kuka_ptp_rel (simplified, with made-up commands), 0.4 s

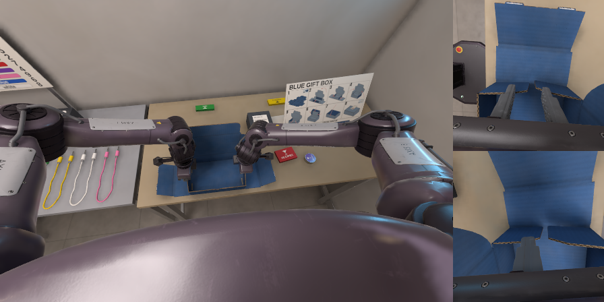R joints 62 36 -99 97 -56 -39 54, 443 -120 76, 27 -1 -96, -96 3 -27, 0. L joints 78 23 -117 91 -66 -16 68, 420 127 87, 2 14 -99, 100 -2 2, 40. Torso joints 930. Base. Camera 121 -9 774, 49 -6 -87, -13 -99 0

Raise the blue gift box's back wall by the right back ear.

R: PTP_REL {A1 0.00, A2 0.06, A3 -0.01, A4 0.10, A5 0.00, A6 -0.04, A7 0.03}
L: PTP_REL {A1 -0.90, A2 -1.86, A3 0.15, A4 -2.75, A5 0.36, A6 0.36, A7 -0.64}
L: GRIP(40.1)
